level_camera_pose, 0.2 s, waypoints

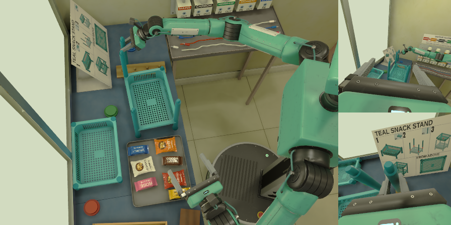R -195 1192 926, -78 61 -13, -17 0 99, 23. L 84 932 256, -49 7 87, 87 8 48, 110. Base. Camera 1433, 3 90 43, 100 -3 0
R451798481422561487483500599023 L521733314451507587587508548110 B500500500

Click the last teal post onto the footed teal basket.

R461791482423561482477500597000
